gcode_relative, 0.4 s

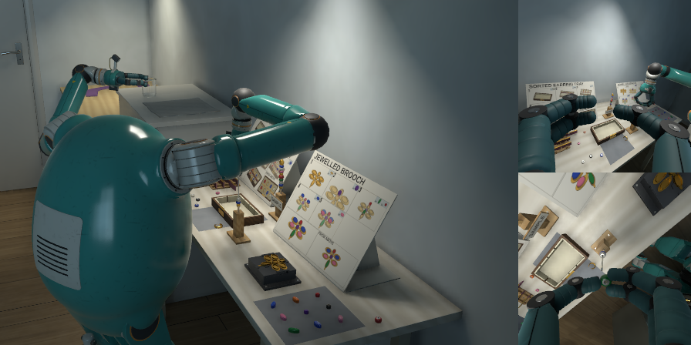R 404 -53 223, -2 8 -100, -95 -31 -1, 6, tips 0 -13 129, 12 11 130, -12 9 131. L 471 410 436, 47 -88 -8, -88 -47 11, 21, tips 0 20 129, 12 -18 130, -12 -18 130. Base. Camera -927 -1116 846, 76 56 -34, 60 -80 2

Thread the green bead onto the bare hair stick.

T1 G91 G1 X5.6 Y1.5 Z-7.9 A0.0 B0.0 C0.0 S3.9
T2 G91 G1 X0.0 Y0.0 Z0.0 A0.0 B0.0 C0.0 S20.6
